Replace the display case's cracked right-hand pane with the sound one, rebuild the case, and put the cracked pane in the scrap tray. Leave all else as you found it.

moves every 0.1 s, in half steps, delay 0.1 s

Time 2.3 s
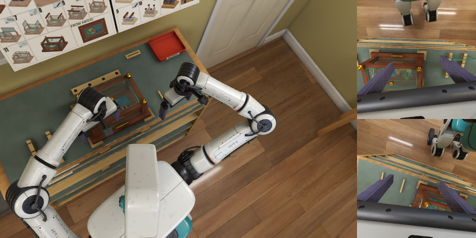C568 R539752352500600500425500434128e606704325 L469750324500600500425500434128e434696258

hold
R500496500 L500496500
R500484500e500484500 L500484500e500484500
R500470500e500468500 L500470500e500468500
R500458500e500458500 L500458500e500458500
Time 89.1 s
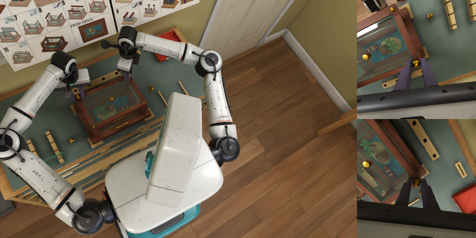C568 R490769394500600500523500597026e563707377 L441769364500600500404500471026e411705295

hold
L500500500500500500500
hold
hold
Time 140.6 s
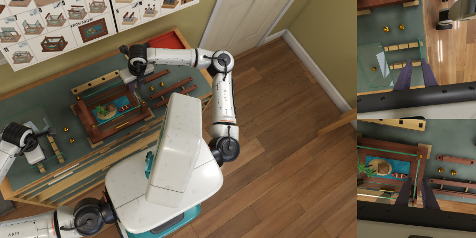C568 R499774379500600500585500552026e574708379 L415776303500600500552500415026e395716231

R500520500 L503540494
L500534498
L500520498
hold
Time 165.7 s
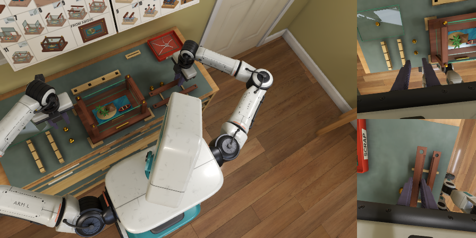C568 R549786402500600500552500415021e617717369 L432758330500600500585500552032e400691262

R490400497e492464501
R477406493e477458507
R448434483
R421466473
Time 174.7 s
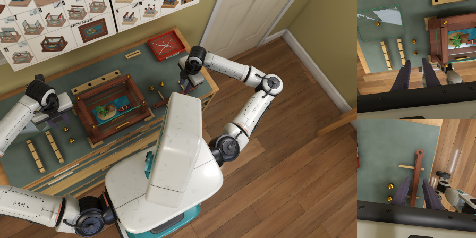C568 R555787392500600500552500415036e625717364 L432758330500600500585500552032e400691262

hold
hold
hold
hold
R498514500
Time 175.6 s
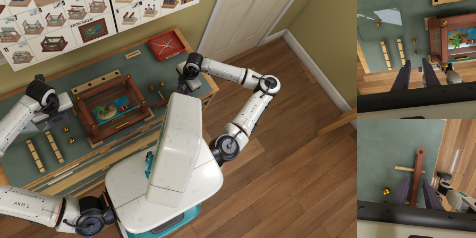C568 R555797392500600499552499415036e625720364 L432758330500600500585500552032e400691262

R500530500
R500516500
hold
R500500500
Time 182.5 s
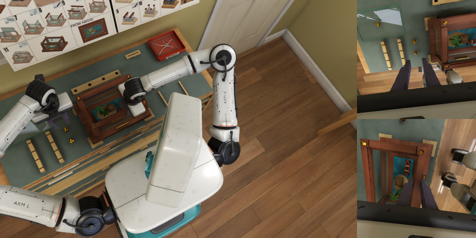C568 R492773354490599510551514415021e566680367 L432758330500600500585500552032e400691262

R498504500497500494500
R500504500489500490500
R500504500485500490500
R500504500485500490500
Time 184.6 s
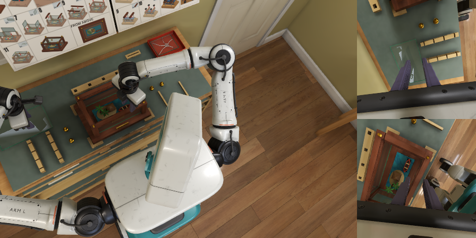C568 R494762357500600500584500446036e568684370 L396771335496600508522509403032e394706255

R541486554500400498500 L450544513498598512500
R546494561500398500500e552528517 L453550516498598514500e497516506
R550498565500398500500e555528513 L457558516498598514500e499516508
R550500565500398500500e553532513 L461560517498596514500e499520510
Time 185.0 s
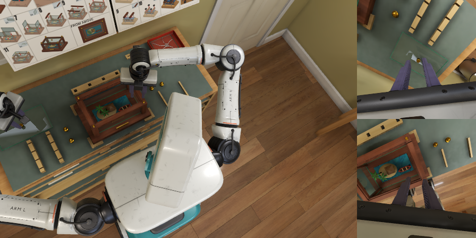C568 R504760370500600500598500519033e579690373 L386782338493599511450506413032e394710256

R550500565500398500500e549532511 L468556516498584512500e499520510
R550500565500398500500e548528506 L474544513498566512500
R552500565502398500500 L485524506499538508500
R552500565502398500500 L496508501
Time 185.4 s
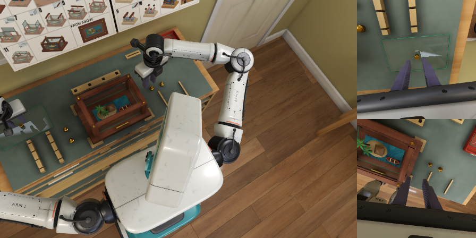C568 R515760384500600500557500582033e590697375 L380792341492599513415500447032e394713258

R550502565500398498500
R548504563500398498500
R543512556500398500500 L500500500500500500500
R538522549502398500500e522518499
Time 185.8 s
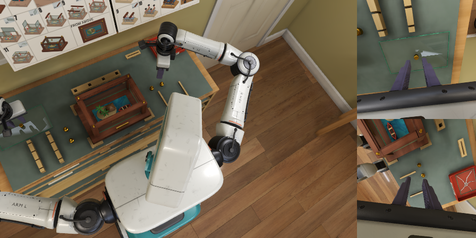C568 R525760397500600500494500600033e595702375 L380792341492599513415500447032e394713258

R527536538502398500500e516518500
R519550527500398500500
R510566513500398500500
R503576506502398500500
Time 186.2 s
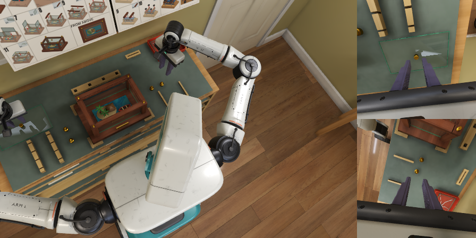C568 R530770404500600500426500567033e600707376 L380792341492599513415500448032e394713258

R502580500502398500500
R500580500500400500500e499532504
R500572500500410500500e496522503
R500560500500426500500
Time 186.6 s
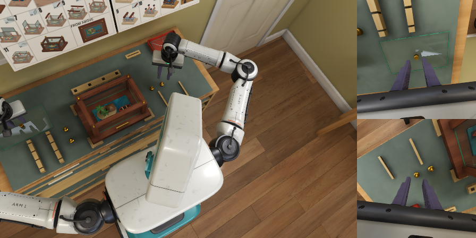C568 R531787404500600500400500498033e601715376 L380792341492599513415500448032e394713258

R500534498500456500500
R500510500
hold
hold
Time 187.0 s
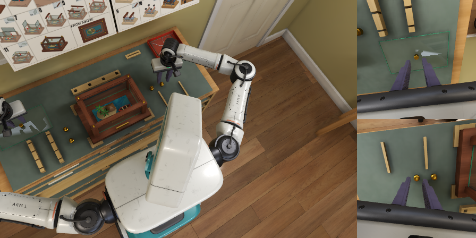C568 R531793404500600500404500471033e600718377 L380792341492599513415500448032e394714258

L500522500
L500544498
L498550498
L498542500
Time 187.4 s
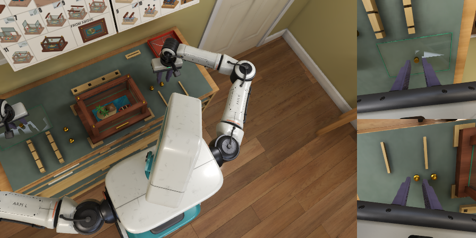C568 R531793404500600500404500472033e600718377 L380799341492599513415500448032e393716259

R500500500 L500524500
hold
L500500500
L500500500500500500468
hold
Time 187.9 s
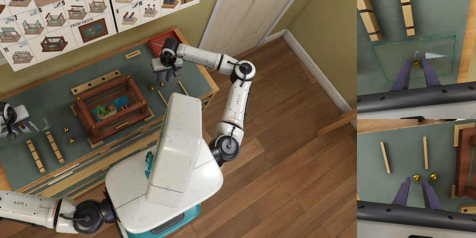C568 R531793404500600500404500472033e600718377 L380802341492599513415500448032e393717259

hold
hold
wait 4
L500492500
L500486500
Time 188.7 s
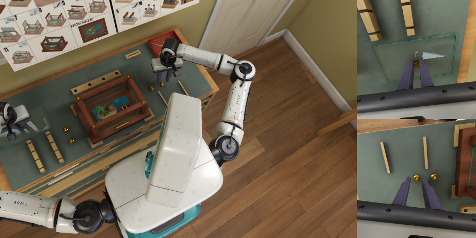C568 R531793404500600500404500472033e600718377 L380802341492599513415500448015e393717259

L500476502
L500466500
L502448500
L506430499
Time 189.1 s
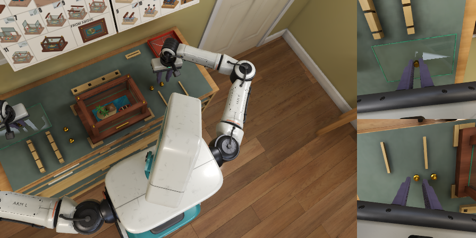C568 R531793404500600500404500472033e600718377 L380797341492599513415500448015e393715258

L517414494e502466484
L528406488e503464480
L537406483e503468478
L545410484e504472484
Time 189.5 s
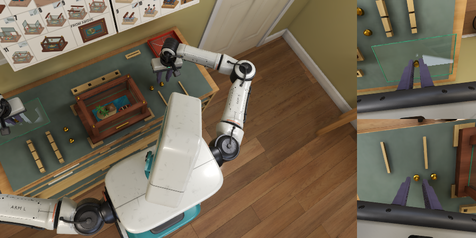C568 R531793404500600500404500472033e600718377 L384778339491599513415500447015e394708254

L557420494e505474495
L572436504e507472509
L587460516e509474525
L595480527e511478540
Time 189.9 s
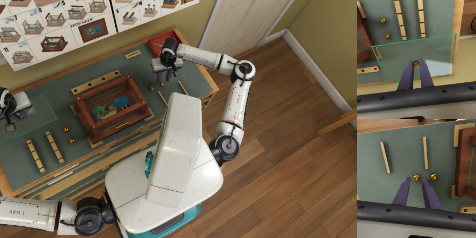C568 R531793404500600500404500472033e600718377 L398762338491599513415500447015e395702256

L596494533e514478548
L596498535
L596500533
L598500533
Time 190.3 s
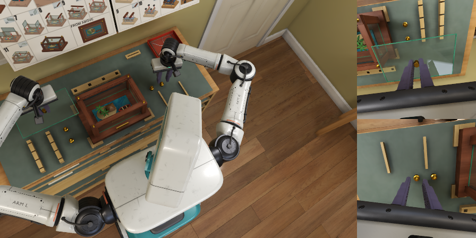C568 R531793404500600500404500472033e600718377 L419761345491599513415499447015e399698268

L596500533
L596498535e534478565
L596498535e540478566
L596498533e546480567
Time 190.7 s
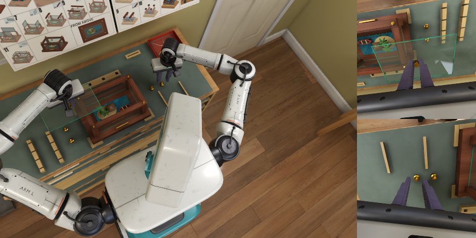C568 R531793404500600500404500472033e600718377 L438761352491599513415499447015e404695279

L596500533e550484565
L594498535e554488564
L596500533e558492562
L591504532e561494559
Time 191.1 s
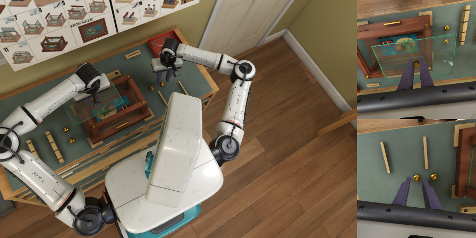C568 R531793404500600500404500472033e600718377 L459761359491599513415499447015e416691294

L566516523
L539526513
L515526506
L504520501
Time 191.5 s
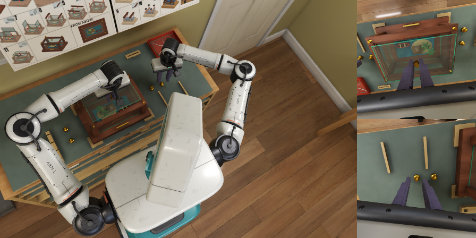C568 R531793404500600500404500472033e600718377 L475765364492599513415500447015e426692304

L500512500
hold
L498498500
hold
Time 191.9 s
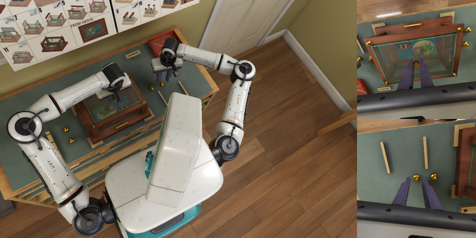C568 R531793404500600500404500472033e600718377 L475768364492599513415500448015e426693304

hold
hold
L501500496496500499500
L501500494494500501500
L501502496
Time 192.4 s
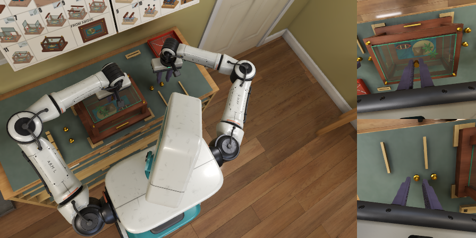C568 R531793404500600500404500472033e600718377 L474768364492599511415499448015e426693305

L500504498498500500500
hold
hold
L500500502
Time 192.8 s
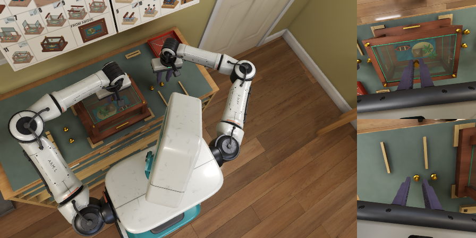C568 R531793404500600500404500472033e600718377 L474768363492599510415498448015e426694305

L501500504
L501500504
L501502504502500500500
L500502502504500501500
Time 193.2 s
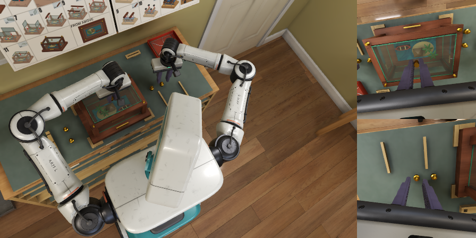C568 R531793404500600500404500472033e600718377 L475769364492599510415498448015e427694305

L500504498504500501500
hold
L500502498
L498500498
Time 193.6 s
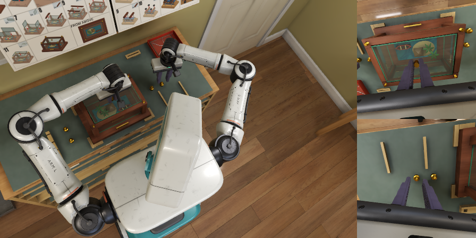C568 R531793404500600500404500472033e600718377 L475770364492599513415500447015e426694305

hold
hold
hold
L500502500500500500515
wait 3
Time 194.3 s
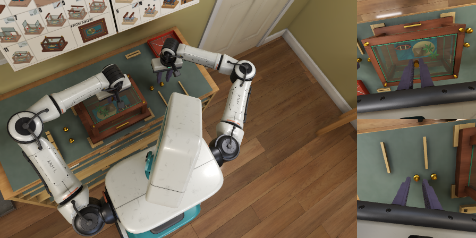C568 R531793404500600500404500472033e600718377 L475770364492599513415500448015e425694305

hold
hold
L500498498
L500494500
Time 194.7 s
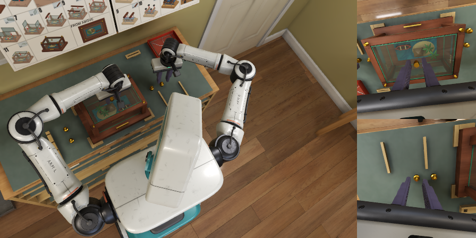C568 R531793404500600500404500472033e600718377 L475770364492599513415500448030e425694305

L500488500
L500484500
L500480500
L500472500
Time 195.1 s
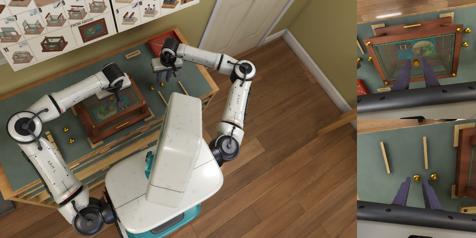C568 R531793404500600500404500472033e600718377 L475767364492599513415500448030e426693304

L485468494500484498504
L460468481501454494500
L438476469501432490500e460482452
L418488461501426490500e448488439
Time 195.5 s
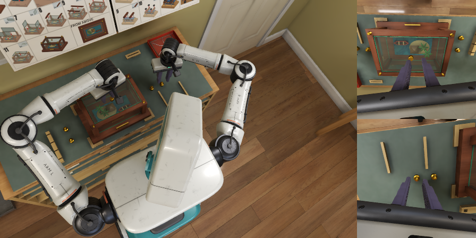C568 R531793404500600500404500472033e600718377 L467760360493599511434504425034e421689298

L409498454501424490500e445496432
L407500453499424490500e447502430
L407500455499424490500e453504429
L407500455499424492500
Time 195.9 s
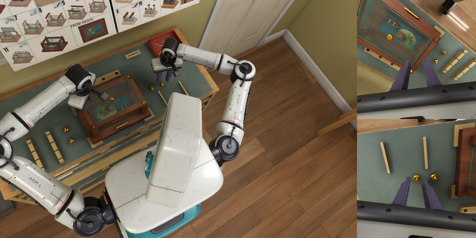C568 R531793404500600500404500472033e600718377 L449760352495600508480507402034e411689286

L407506455499420494500
L411518456497414494500
L428542464497412492500
L455572476497410494500e483522478
